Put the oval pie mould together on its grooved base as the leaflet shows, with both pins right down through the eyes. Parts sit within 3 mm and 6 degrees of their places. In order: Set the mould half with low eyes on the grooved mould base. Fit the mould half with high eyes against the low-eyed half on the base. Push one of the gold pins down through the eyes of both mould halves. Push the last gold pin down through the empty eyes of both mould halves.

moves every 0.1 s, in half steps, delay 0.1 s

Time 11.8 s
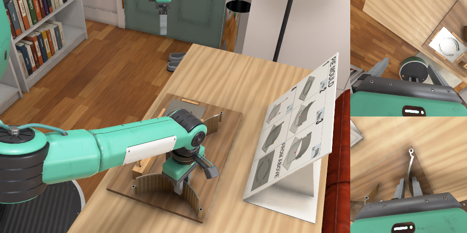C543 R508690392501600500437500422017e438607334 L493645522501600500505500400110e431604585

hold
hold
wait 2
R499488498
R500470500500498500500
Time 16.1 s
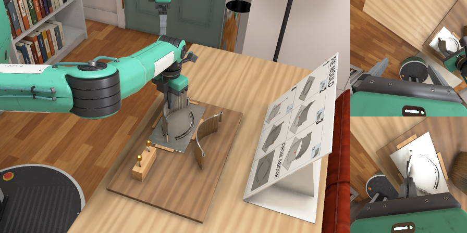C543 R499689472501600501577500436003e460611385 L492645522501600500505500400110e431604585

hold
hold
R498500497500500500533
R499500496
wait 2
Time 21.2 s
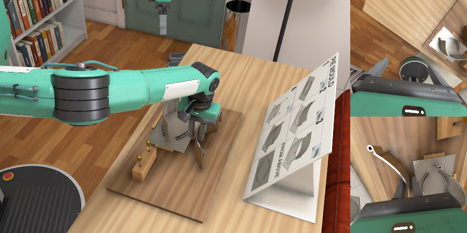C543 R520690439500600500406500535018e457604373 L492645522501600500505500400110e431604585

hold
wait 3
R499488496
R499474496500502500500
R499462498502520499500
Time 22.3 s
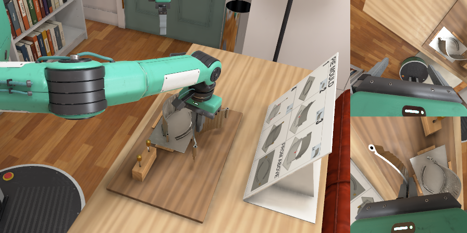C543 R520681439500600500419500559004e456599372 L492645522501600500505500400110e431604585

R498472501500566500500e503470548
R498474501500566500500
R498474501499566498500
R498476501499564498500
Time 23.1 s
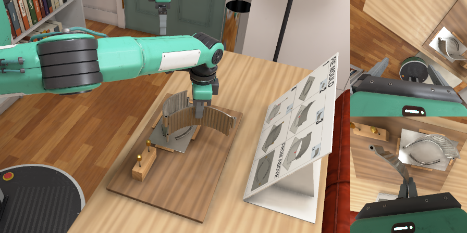C543 R520670441500600500506500600004e454588375 L492645522501600500505500400110e431604585

R498480508500566500500e507496548
R498484511500566500500e507500548
R497488514500566500500
R498492518500566500500
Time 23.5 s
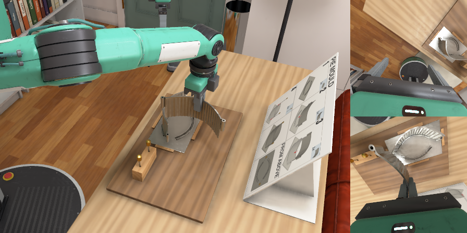C543 R520666444500600500553500585004e454586377 L492645522501600500505500400110e431604585

R497496521500566500500
R497502521500566500500e510510556
R498506518500566500500e511514553
R497514517502566499500
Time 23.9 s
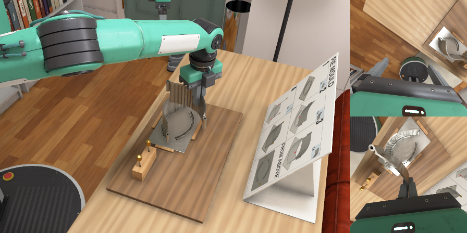C543 R519664449500600500587500549004e454584382 L492645522501600500505500400110e431604585

R498516518502566499500
R497520517500566500500
R497526514500564500500
R497534514500558500500
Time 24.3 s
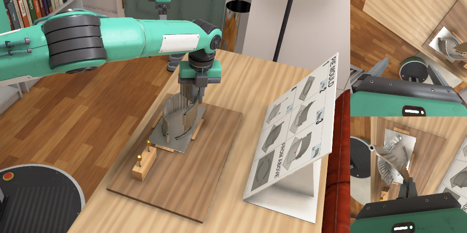C543 R519668453500600501600500500004e455585386 L492645522501600500505500400110e431604585

R498544511500550500500 L499500496
R497558507500530500500
R496564505
R498554501
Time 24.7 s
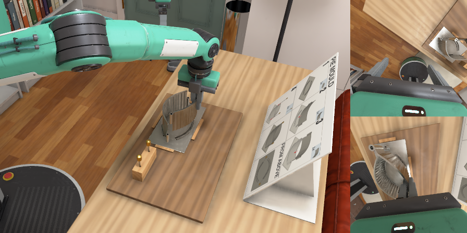C543 R519678456500600500594500465004e456588391 L492645522501600500505500400110e431604585

R499534498
R496514498
hold
R498500497
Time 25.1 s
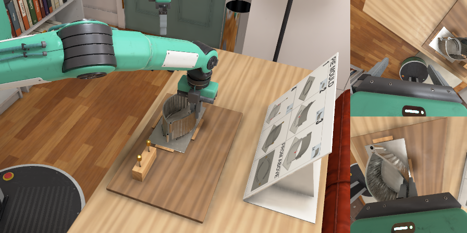C543 R519686457500600500594500465004e458593393 L493645522501600500505500400110e431604585

hold
hold
hold
R494500499
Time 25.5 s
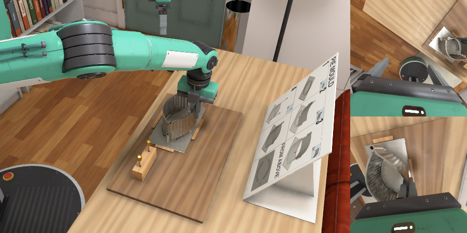C543 R519686457500600500594500465004e458593393 L493645522501600500505500400110e431604585

R491502501500502500500
R491504501
R491506501
R491506501
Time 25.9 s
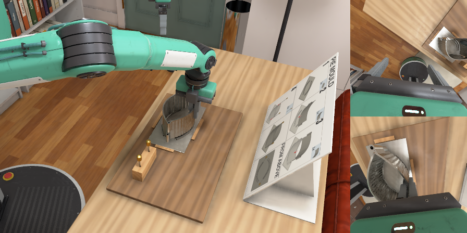C543 R518687458500600500593500464004e458593393 L492645522501600500505500400110e431604585

R494508499
R498510497
R498512497
R498510497
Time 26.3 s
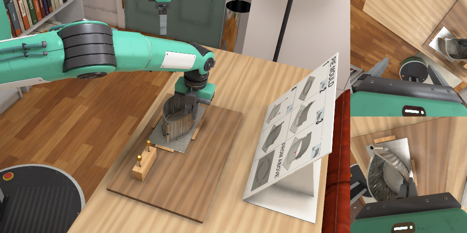C543 R517688458500600500593500464004e458593394 L492645522501600500505500400110e431604585

R498510497
R498508497
R496498498 L496500498
hold
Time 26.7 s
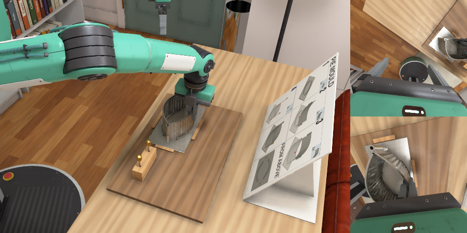C543 R517690458500600501593500464004e458594394 L492644522501600500504500400110e431604585

hold
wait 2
R498500497
R498500497500500500532
hold
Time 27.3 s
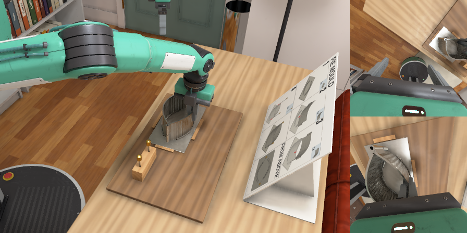C543 R517689458500600500593500464004e458594394 L492645522501600500505500400110e431604585

hold
hold
hold
R499502496
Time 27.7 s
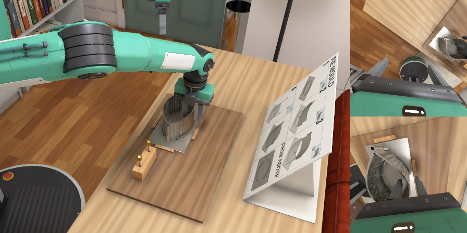C543 R517689458500600500594500465036e458594394 L492644522501600500505500400110e430604585

hold
hold
R498500497
R498488497502498499500
R497472495500494500500
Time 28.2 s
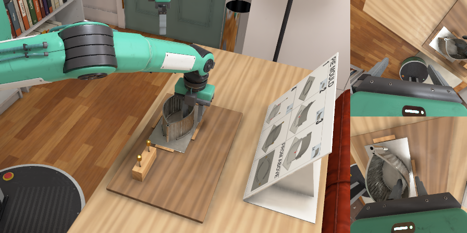C543 R517689458500600500593500465036e458594394 L492645522501600500505500400110e431604585

R491448489500484500500
R482432480500474500500
R463436458497466499500
R441454436497458499500
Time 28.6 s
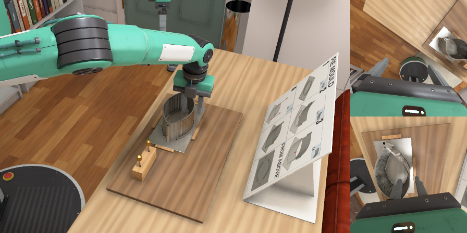C543 R516679457500600500597500476036e456587389 L492645522501600500505500400110e431604585

R429474425498452501500 L499500496
R426490420498450501500e483490434
R426498420497452502500e482500433
R427500421497456502500e479496442
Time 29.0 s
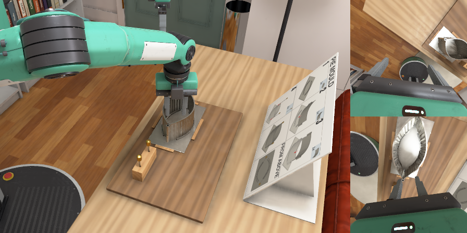C543 R501672442501600499599499510036e449579370 L492644522501600500504500400110e431604585

R431502428498464501500e481508446
R439508437498472501500e486514457
R460518457499484503500
R480520477501492502500
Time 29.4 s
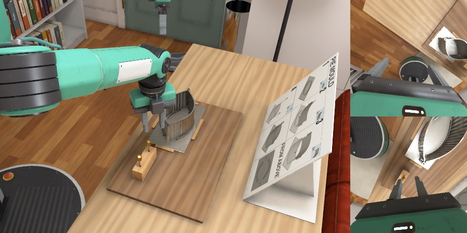C543 R487672427502600498593499537036e442581350 L492644522501600500505500400110e431604585

R492514491
hold
hold
hold
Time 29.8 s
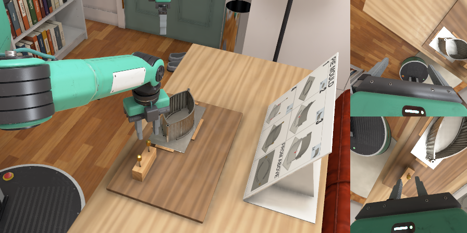C543 R484674425501600498591500541036e441583347 L492645522501600500505500400110e431604585

R499508496
R499518496498500501500
R499530496
R499538496498500501490e529520536
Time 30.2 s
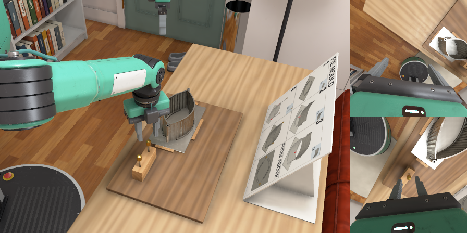C543 R484677425501600497591500541036e441584348 L492644522501600500505500400110e431604585

R499534496e526522533
R499522496
R499510498
hold
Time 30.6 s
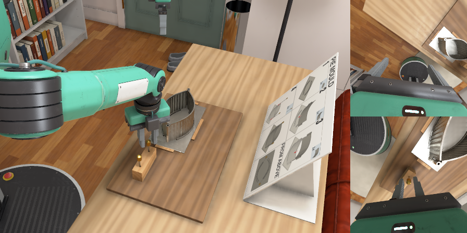C543 R484683424500600497591501541026e443588348 L492645522501600500505500400110e431604585

hold
R499502496502500499474
hold
hold
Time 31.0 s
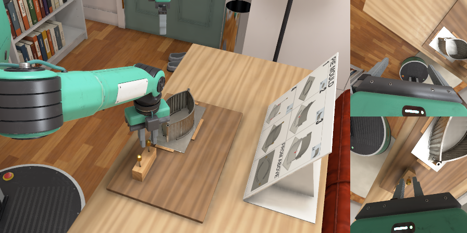C543 R484683424501600497591500541013e443588348 L492644522501600500505500400110e431604585

hold
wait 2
R499488498
R499472498
R499446498
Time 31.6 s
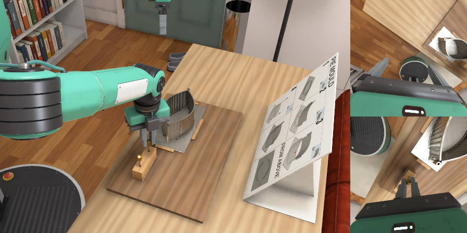C543 R484682424501600497591501541013e443588348 L492645522501600500505500400110e431604585

R499424498
R504410507
R517410518
R536432543501502502500
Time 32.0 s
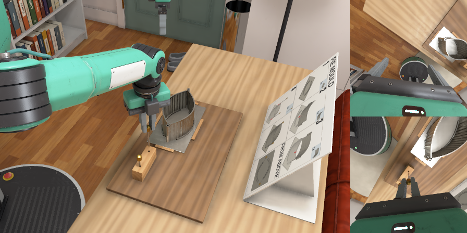C543 R485666425501600498591500541013e439582346 L492644522501600500505500400110e431604585

R552460564503500501500
R552494564503500501500e550496608
R541516552
R523528528
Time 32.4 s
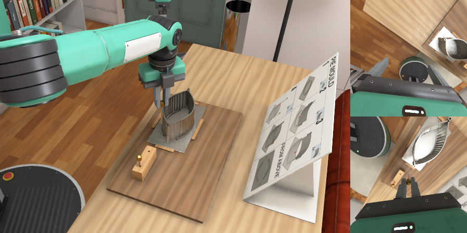C543 R495656437499600499591501540013e445579358 L492645522501600500505500400110e431604585

R507526507
R501516497
R498506497502500499500
hold
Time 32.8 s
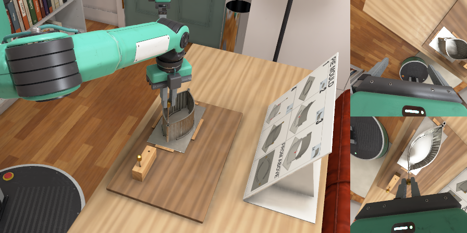C543 R498661441500600499592501540013e448582362 L492644522501600500505500400110e431604585

hold
hold
R500504493
R499508491503500501500
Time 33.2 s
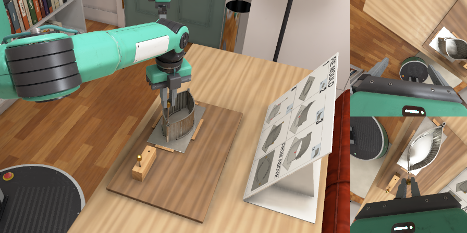C543 R498661442500600499592500540013e448582362 L492644522501600500505500400110e431604585

R499512491
R499512496
R499512498
R499512498
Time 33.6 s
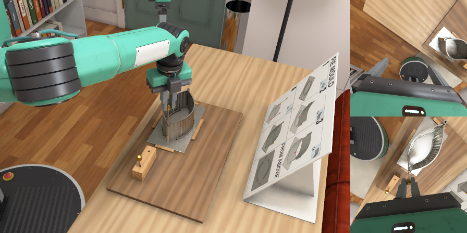C543 R498663441500600501592500540013e448583361 L492644522501600500505500400110e431604585

R498514497
R498514497
R498512497
R498512497
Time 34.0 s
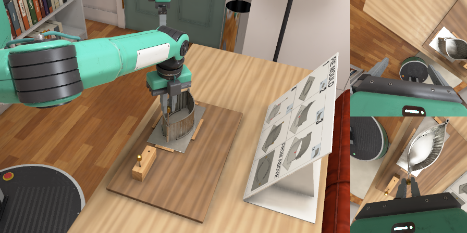C543 R498666441500600501592500540013e448584361 L492644522501600500505500400110e431604585

R498512497
R499512496
R499512496
R498512497
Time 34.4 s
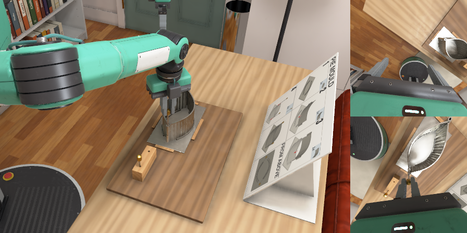C543 R498668441500600501592500540013e449585361 L492644522501600500505500400110e431604585

R498514497
R498514497
R498512497
R499512498
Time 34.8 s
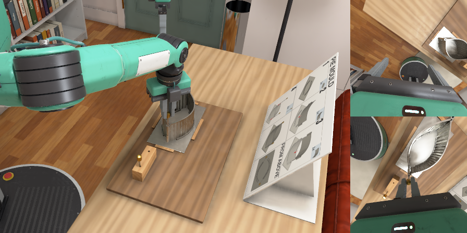C543 R498671441500600501592500540013e449587362 L492644522501600500505500400110e431604585

R499512498
R498512497
R498512497
R499512496
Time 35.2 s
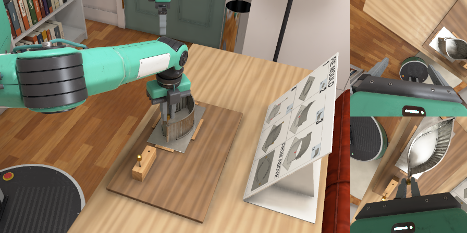C543 R498673441500600501592500540013e450588362 L492645522501600500505500400110e431604585

R499512496
R498514497
R499514498
R499512498
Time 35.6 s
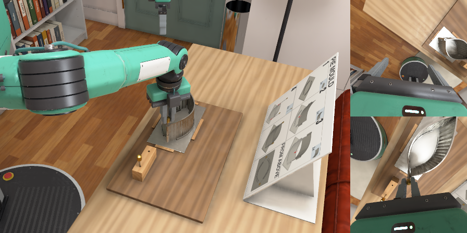C543 R498676441500600501592500540013e450589362 L492644522501600500505500400110e431604585

R498512497
R498512497
R498512497
R498512497
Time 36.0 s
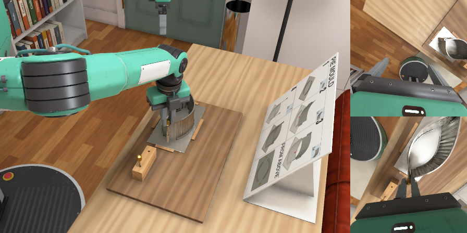C543 R498678441500600501592500540013e451590362 L492644522501600500505500400110e431604585

hold
R496500498 L498500497
R499500498
hold
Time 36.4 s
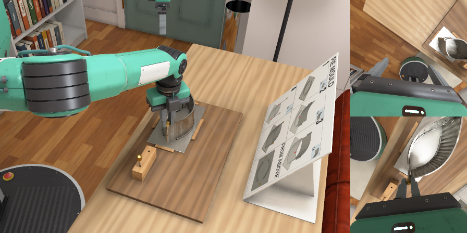C543 R497679441500600501592500540013e451591362 L492644522501600500505500400110e431604585

hold
hold
hold
R499502496500500500523
hold
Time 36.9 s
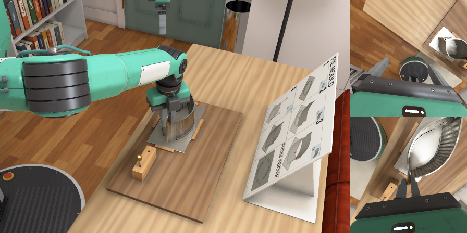C543 R498679441500600501592500540013e451591363 L492644522501600500505500400110e431604585

hold
hold
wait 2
R498490497
R497478495
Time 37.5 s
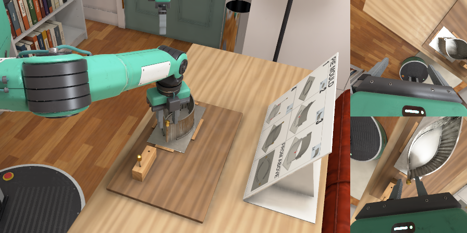C543 R498679441500600501592500540036e451591362 L492644522501600500505500400110e431604585

R488462479
R476456460
R461470437 L498500497
R450490420497500499500
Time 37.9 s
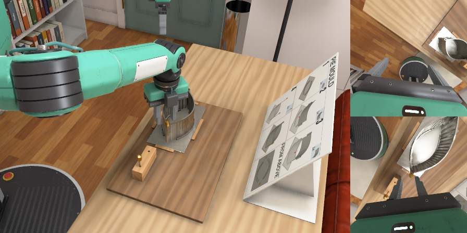C543 R495672437500600501592500540036e448587357 L492644522501600500505500400110e431604585

R447500413496500498500
R447504415496500498500
R452508424
R461514437497498499500
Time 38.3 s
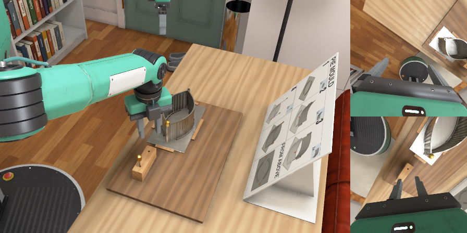C543 R484670420502600499592499540036e437585341 L492644522501600500505500400110e430604585

R476520460
R490520481
R496514493
hold
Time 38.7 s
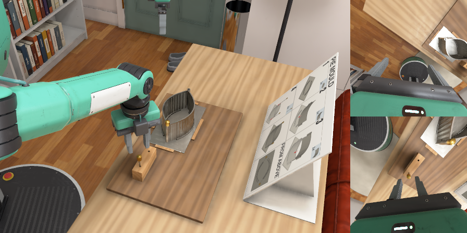C543 R479674411502600498591499541036e432586333 L492644522501600500505500400110e430604585

hold
hold
R499508496
R501518494501500502500
R502532496
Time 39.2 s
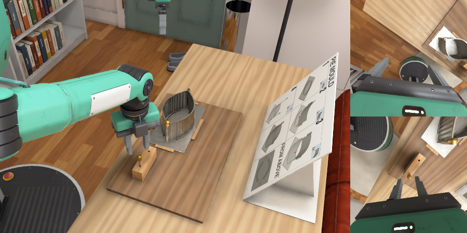C543 R478675411502600498591499541036e432587333 L492644522501600500505500400110e430604585

R501538497503500501490
R498534497
R499524496
R499512496
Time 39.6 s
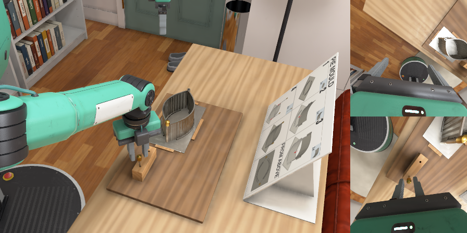C543 R479681411501600499591500541026e434590334 L492644522501600500505500400110e430604585

hold
hold
R499502498500500500474
hold
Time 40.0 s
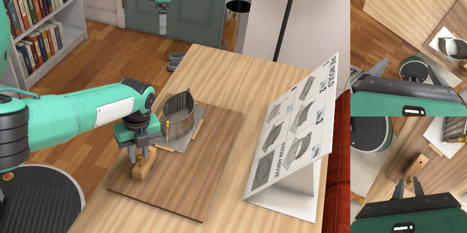C543 R479683411501600499591500541026e434591334 L492644522501600500505500400110e430604585

hold
hold
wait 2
R498488497
R498470497
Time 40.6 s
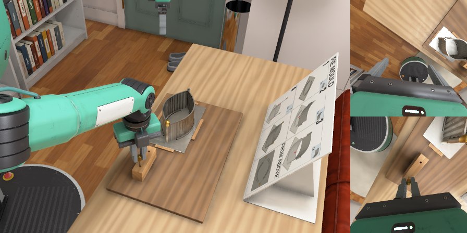C543 R479683411501600499591500541013e434591334 L492644522501600500505500400110e430604585

R501444497
R503422501
R509412518
R519416540
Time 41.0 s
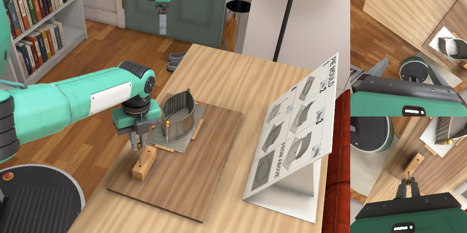C543 R479669411501600499591499541013e431587332 L492644522501600500505500400110e430604585

R531440566
R541466583
R544484593e567478624
R544490593502500499500e563484629
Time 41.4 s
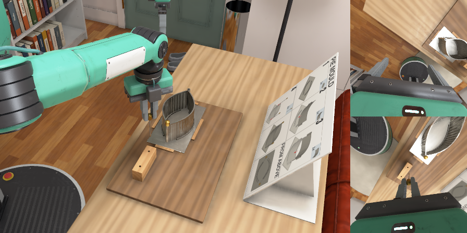C543 R487657427500600498591500541013e437581343 L492645522501600500505500400110e430604585

R544490593e559492629
R543490594e552498631
R544490596503500498500e546502635
R544492593
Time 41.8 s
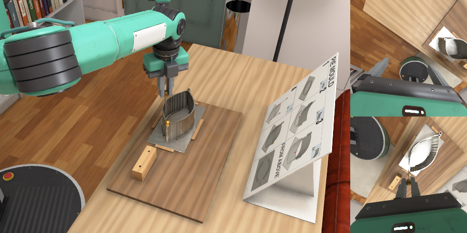C543 R497655448500600499591500541013e447580364 L492644522501600500505500400110e431604585

R544490593
R544490593
R544494593502500499500
R542500590
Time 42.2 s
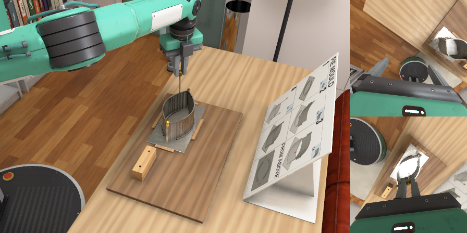C543 R507652469500600500591500541013e454583385 L492644522501600500505500400110e431604585

R533526572
R524546551
R513548523
R502534503
